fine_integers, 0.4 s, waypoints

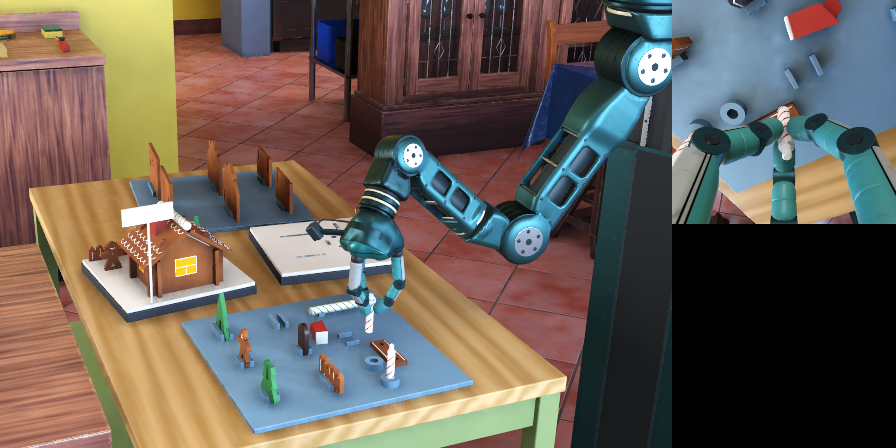R 515 -167 90, 0 0 -100, -98 -18 0, 6, tips 0 -10 152, 10 6 153, -11 7 152. Base. Camera 1558 825 783, -65 -67 -36, -72 69 2
51497,-16715,8958,-24141,20066,-60,637,0,-970,15209,1007,581,15251,-1137,656,15200,0,0,0

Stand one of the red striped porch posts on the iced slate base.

42972,-28441,9795,-23858,20487,-42,0,0,98,14629,-399,-222,14439,266,-88,14377,-16,1,-2
